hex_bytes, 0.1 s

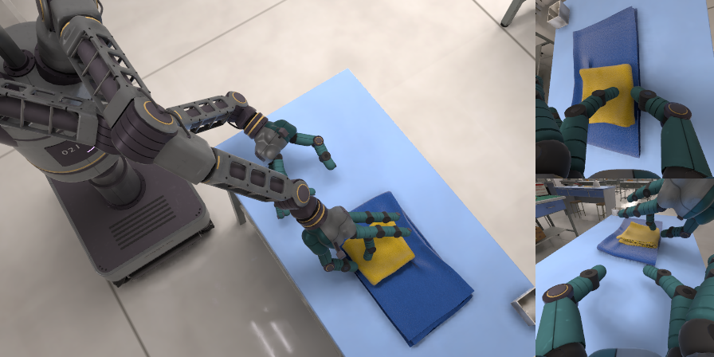R 89 1530 622, 76 30 -57, -60 0 -80, 81, tips 0 -56 232, 37 164 206, 0 53 235, -37 164 207. L 201 1540 357, 57 75 -33, -78 37 -50, 25, tips 0 28 232, 37 -162 208, 0 -25 234, -37 -163 208. Camera 2396, -4 93 37, 100 5 0

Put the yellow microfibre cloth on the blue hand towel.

80080080080080080098F8008008008008008008008008008008008008358077A6800800800D928007DB8028008008008008267FC800800800
